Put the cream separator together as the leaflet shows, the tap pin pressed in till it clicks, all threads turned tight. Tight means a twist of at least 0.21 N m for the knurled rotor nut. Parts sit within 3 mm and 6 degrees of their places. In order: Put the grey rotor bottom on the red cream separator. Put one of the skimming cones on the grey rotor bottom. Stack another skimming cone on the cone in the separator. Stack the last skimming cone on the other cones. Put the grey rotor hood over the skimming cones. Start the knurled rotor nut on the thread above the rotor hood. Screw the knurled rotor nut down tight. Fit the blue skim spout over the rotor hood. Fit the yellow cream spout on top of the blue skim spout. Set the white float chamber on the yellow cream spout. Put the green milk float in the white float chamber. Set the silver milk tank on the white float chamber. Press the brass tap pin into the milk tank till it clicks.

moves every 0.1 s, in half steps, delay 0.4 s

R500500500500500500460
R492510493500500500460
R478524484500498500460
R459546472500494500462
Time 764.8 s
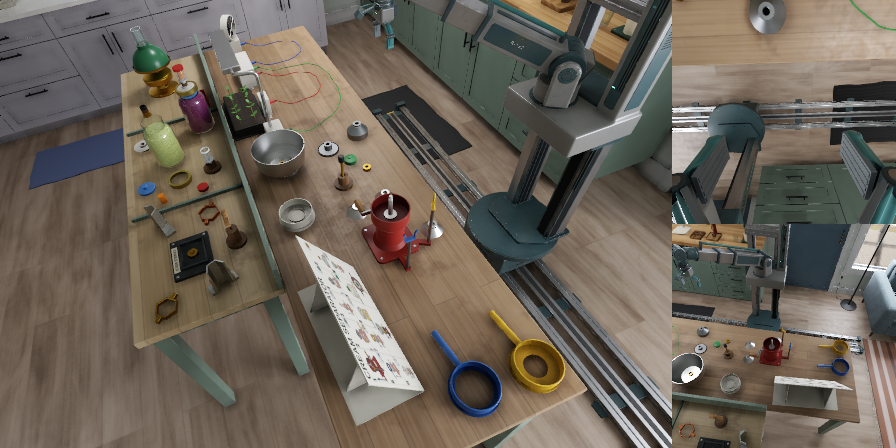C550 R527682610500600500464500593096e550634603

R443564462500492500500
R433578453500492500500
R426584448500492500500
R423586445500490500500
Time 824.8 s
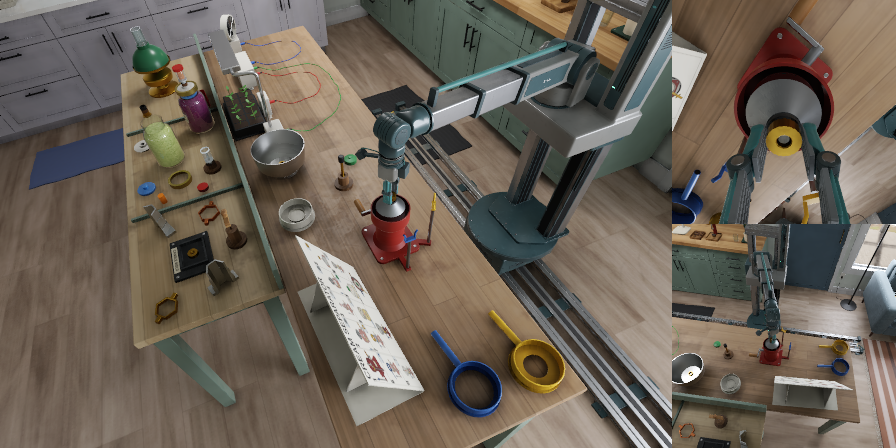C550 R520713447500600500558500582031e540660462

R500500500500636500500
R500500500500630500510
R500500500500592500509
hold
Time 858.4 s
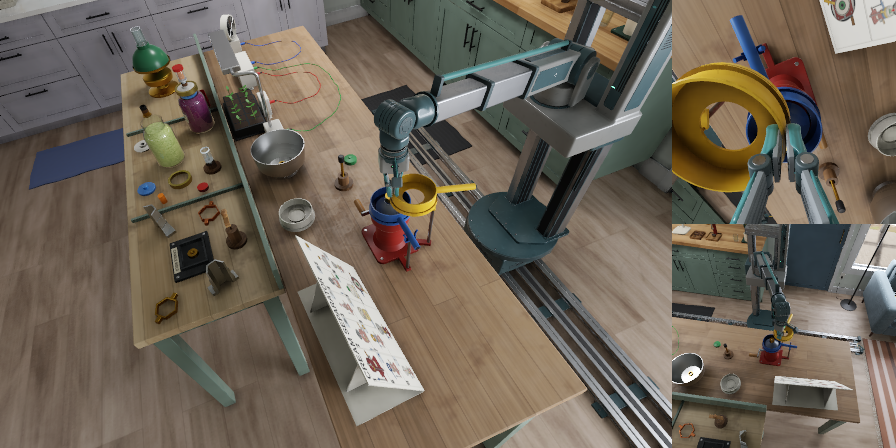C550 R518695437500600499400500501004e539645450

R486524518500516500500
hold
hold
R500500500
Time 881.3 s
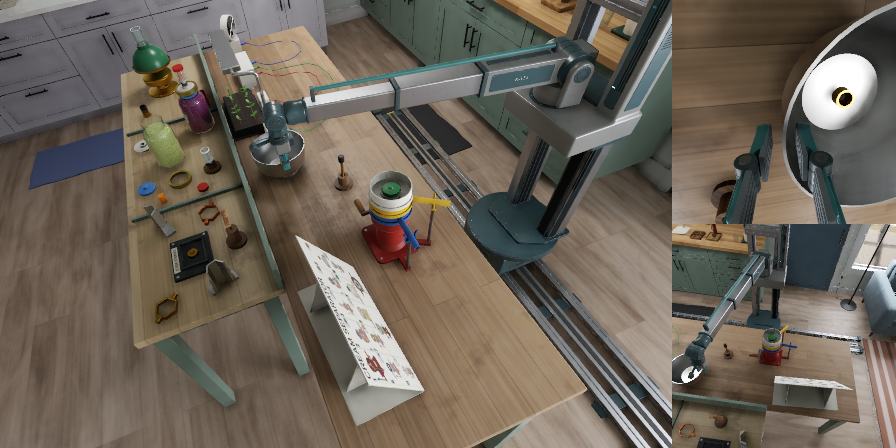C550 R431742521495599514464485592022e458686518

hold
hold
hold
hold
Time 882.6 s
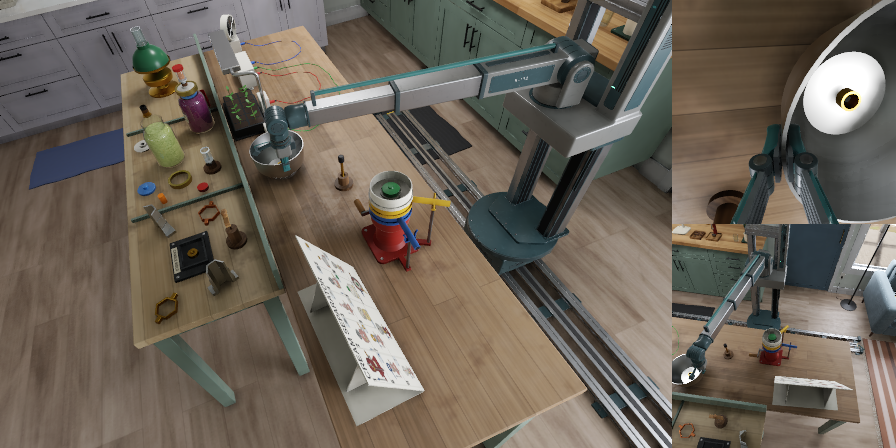C550 R431745521494599513465485592002e459689519

R577412426
R579418421
R581424419
R582426417
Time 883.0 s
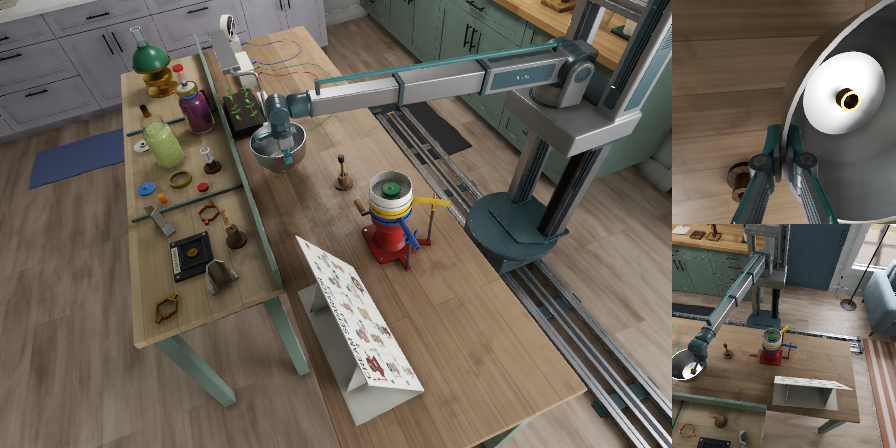C550 R437730515494599513465486592002e464675514

R584428418
R584428416
R587432415
R587432415
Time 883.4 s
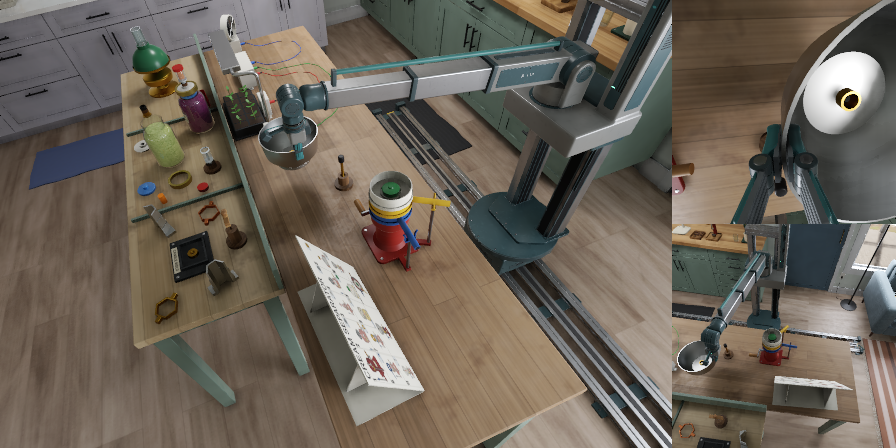C550 R451715502494599513465485592002e478662501

R587434415
R587434415
R587436415
R587436415
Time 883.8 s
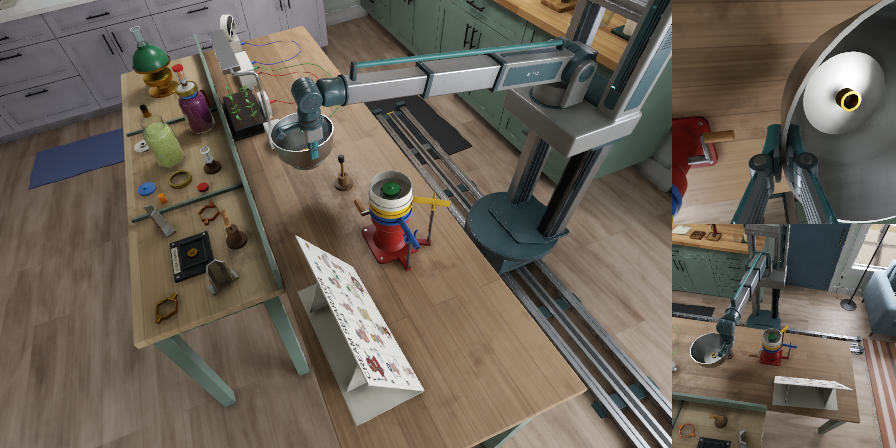C550 R465703487494599513465485592002e492651489

R588436413
R588438413
R588440413
R590442414
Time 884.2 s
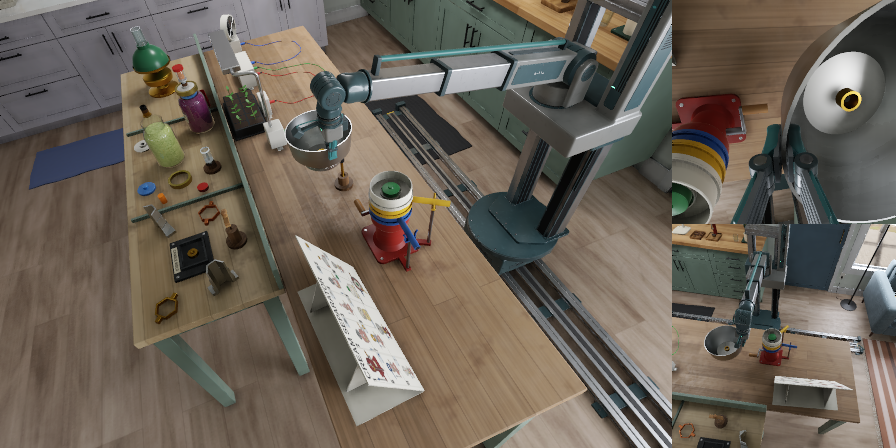C550 R481692472494599514465485592002e506641475

R590446412
R593448410
R593456409
R593464409
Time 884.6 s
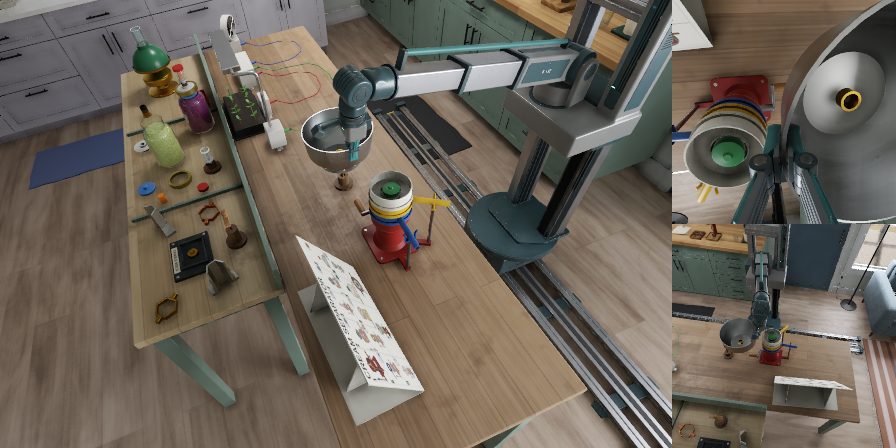C550 R496681456494599514465485592002e520632462

R591486410
R582508417
R560530440
R537542466
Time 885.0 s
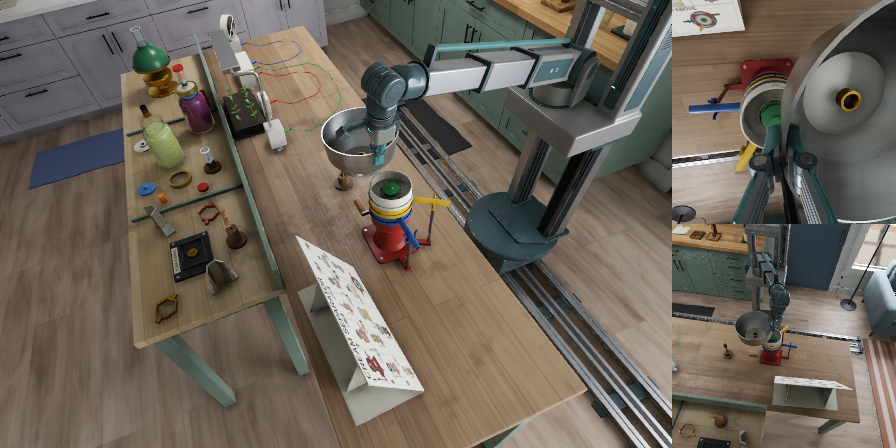C550 R513672440494599513465485592002e534624448

R515536486
R506518496
hold
R500498500504500501500
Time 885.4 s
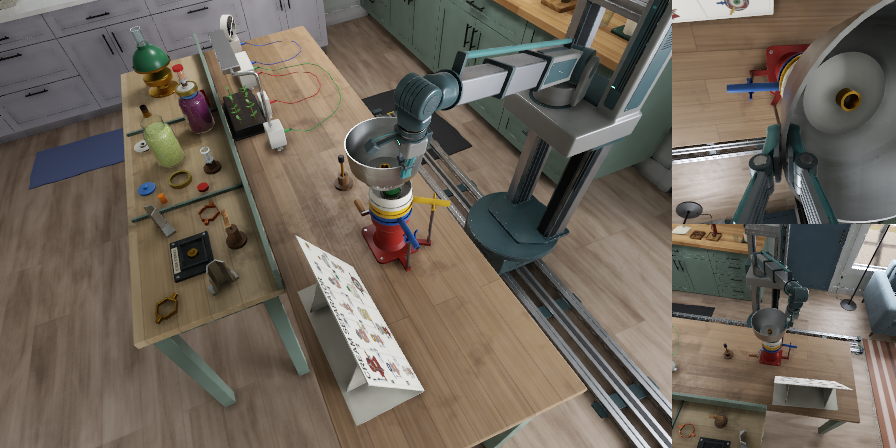C550 R527672426494599514465485592002e547624435

hold
hold
R505506504
R509514505
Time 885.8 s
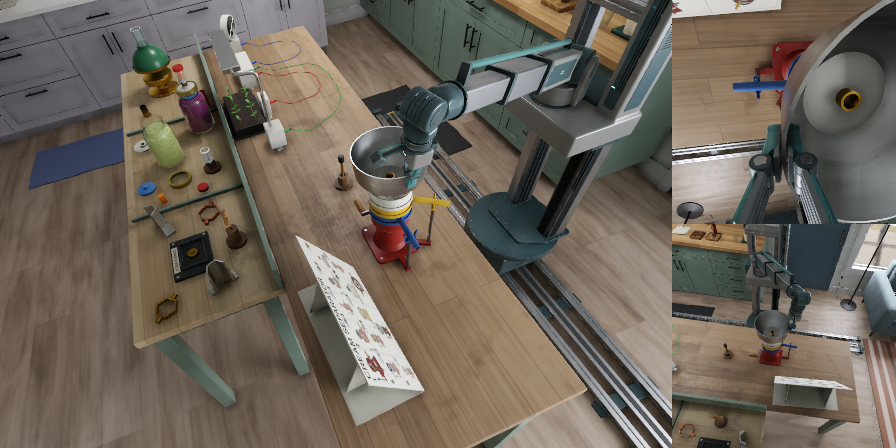C550 R529677424494599513465486592002e549629434

R509520505
R504520501
R502518501
R500516500500500500510
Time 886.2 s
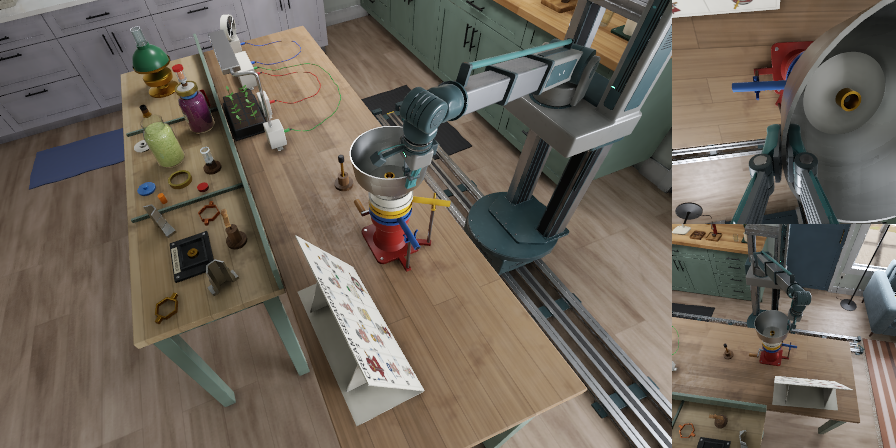C550 R529677424494599514465485592002e549629433

R500510500
hold
R500502500502500501500
hold
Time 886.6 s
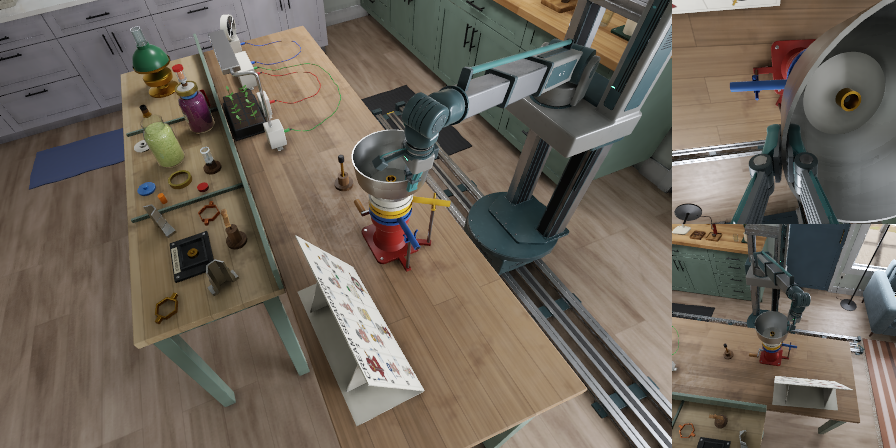C550 R530681424494599514465485592002e550632434

hold
hold
hold
R501476496
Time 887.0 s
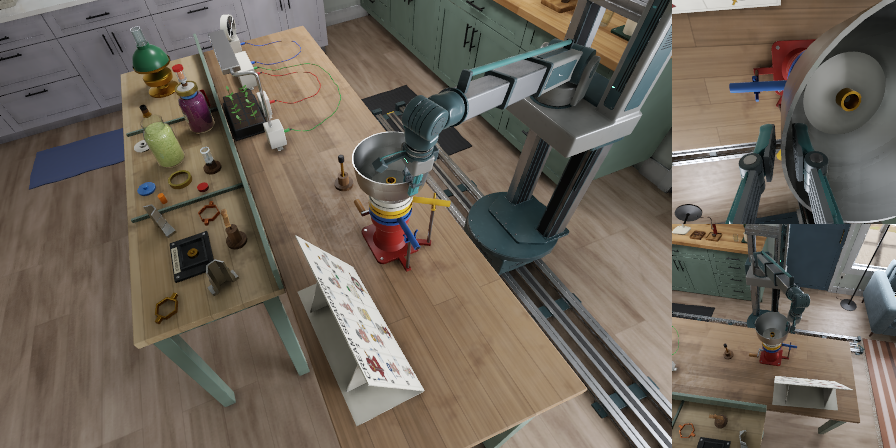C550 R530682425494599514465485592016e550634434

R502452494500500500526
R502426494496500501500
R500416500492500499500
R487414525486500498500
R472422554482500496500
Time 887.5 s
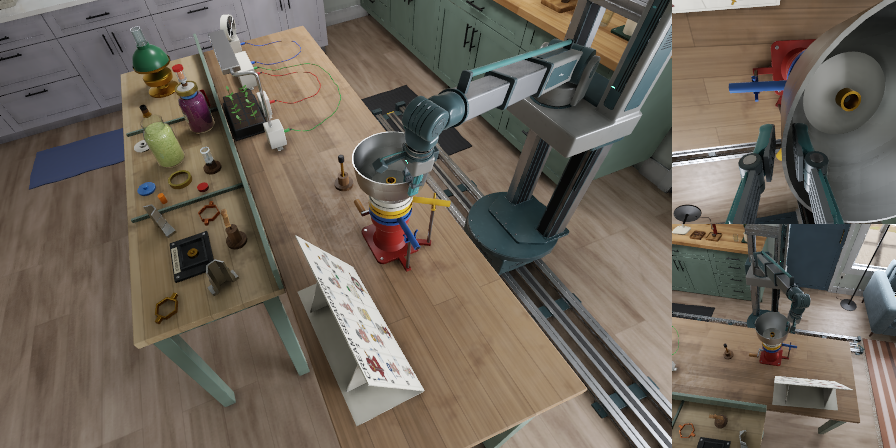C550 R530682424494599514465485592016e550633434

R457444585483500494500
R448468601487500496500
R442490612492500497500
R442504613496500499500
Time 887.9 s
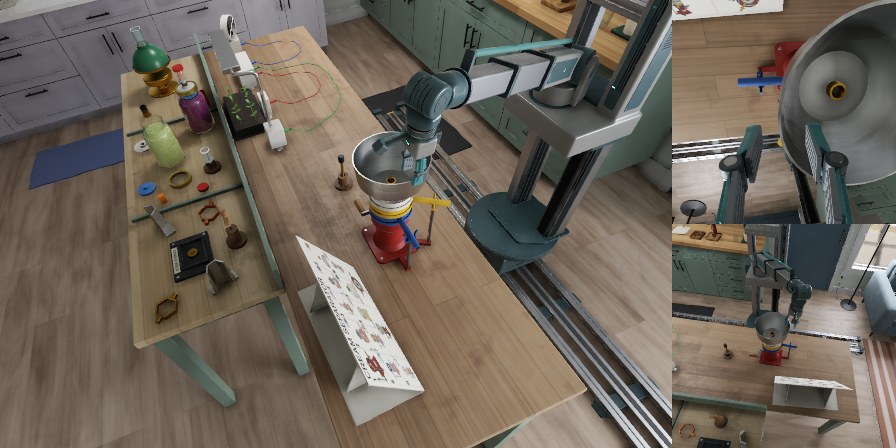C550 R530668425494599510464489593042e550620436

R441514615
R442520613
R442526613
R442530613
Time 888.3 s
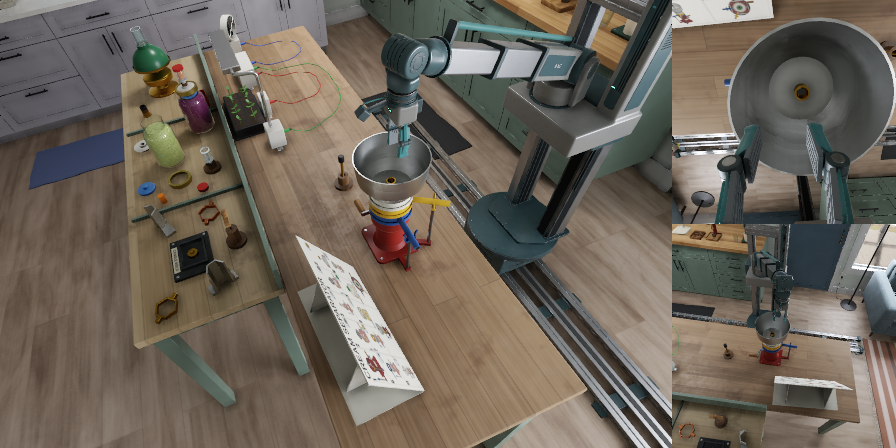C550 R522660441497600501464498593042e541614455

R442534613503500499500
R442538612
R443544610
R446550606502500501500
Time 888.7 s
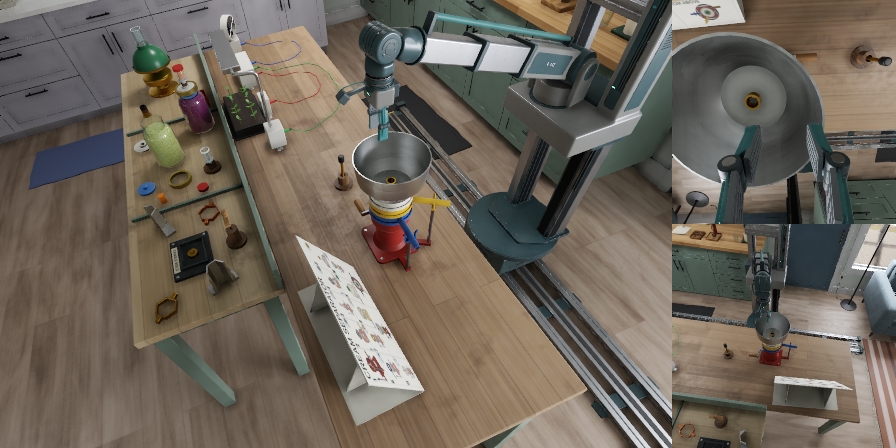C550 R511664461497600500464499593042e532617473

R447558603
R448566599502500501500
R452576594
R457586587
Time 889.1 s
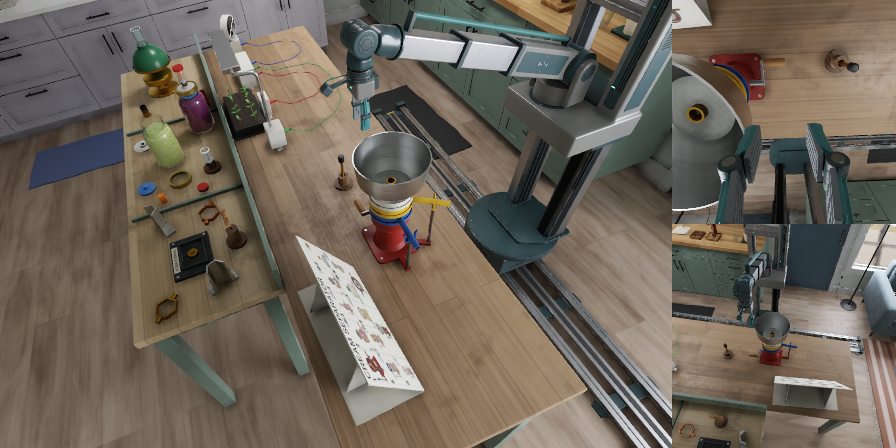C550 R502669479498600501464498593042e523622491

R462594578501500498500
R465602567
R471612556
R477618545500500500500
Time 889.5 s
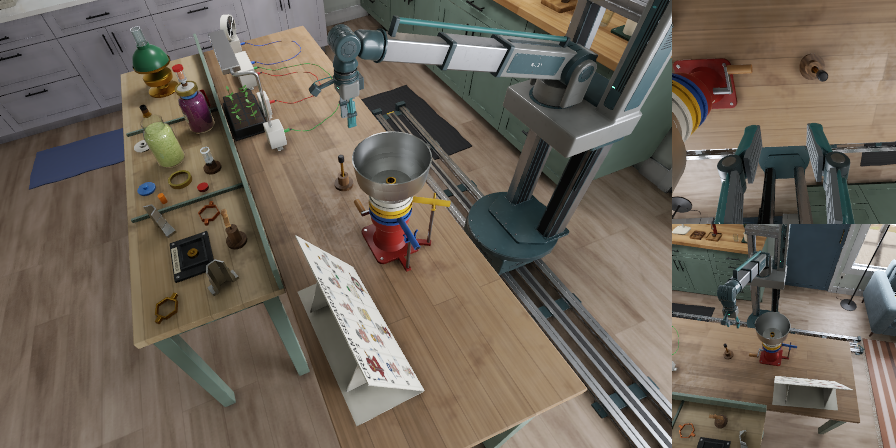C550 R492682499498600502464498593042e515633506

R483620532498500499500
R489616522
R494598513
R498576506
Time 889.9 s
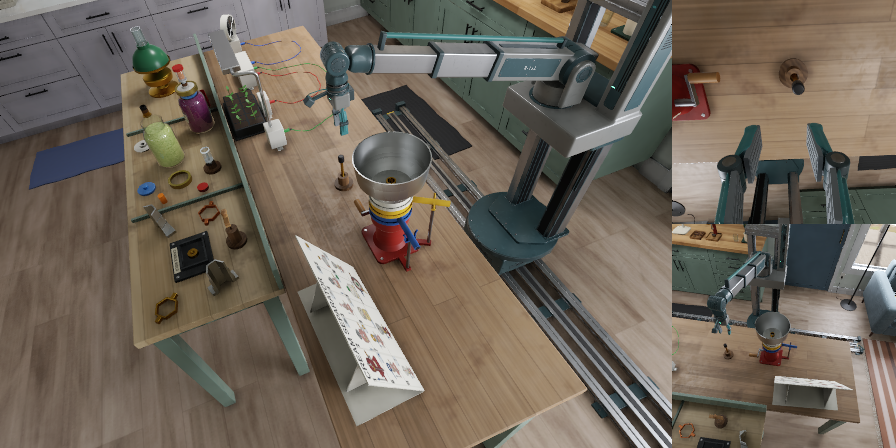C550 R485699511499600502464498593042e509648517

R499544502
R500520500498500499500
hold
hold
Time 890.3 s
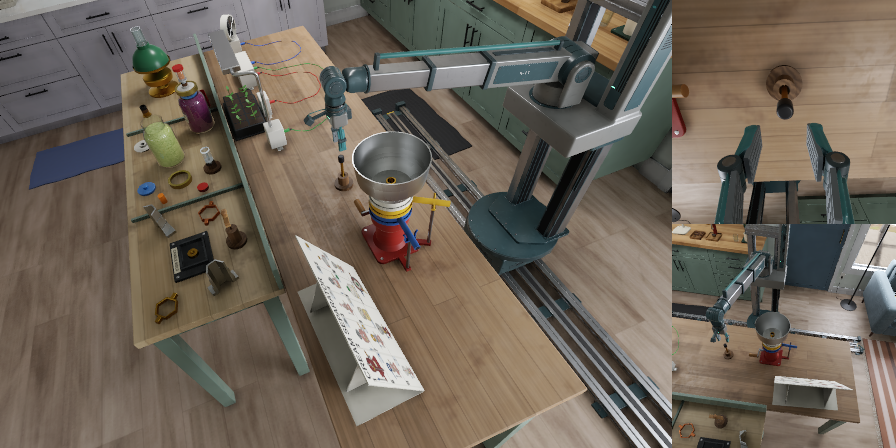C550 R483720516500600501464499593042e507666522

hold
R500520500
R500542500
R500556500
